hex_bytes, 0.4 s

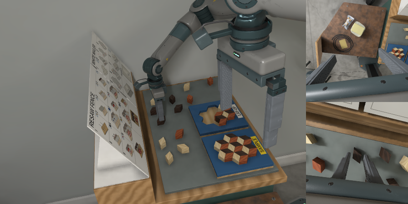R -82 896 1215, 0 100 0, -21 0 98, 39. L 133 406 504, 0 100 0, -39 0 92, 128. Base. Camera 955, -7 56 83, 99 13 0

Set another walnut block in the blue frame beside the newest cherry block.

80380181E7F881081AB21800800800800800800000800800800
